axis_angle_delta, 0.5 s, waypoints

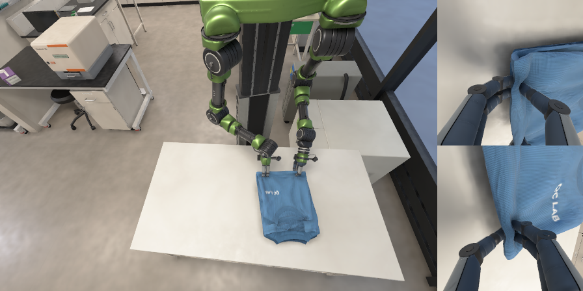R 321 -40 883, 43 -5 -90, 89 -16 43, 4, tips 0 -12 146, 12 9 148, -12 9 147. L 338 146 880, 24 -12 -96, 92 -30 27, 5, tips 0 21 144, 12 -2 146, -12 -1 146. Base. Camera 804 -296 1960, -56 1 -83, 13 99 -8

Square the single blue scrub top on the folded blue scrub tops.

right position: -0.5 -0.1 -0.4; rotation: 0.10 0.99 0.02 0.1; gripper: 0.0; thumb: 0.0 1.9 -0.9; index: 0.0 -1.7 -0.8; middle: 0.0 -1.5 -0.7
left position: -0.6 0.1 -0.4; rotation: -0.10 0.98 -0.19 0.1; gripper: 0.0; thumb: 0.0 -1.5 -0.6; index: 0.0 1.0 -0.5; middle: 0.0 1.0 -0.5
base: 0.0 0.0 0.0
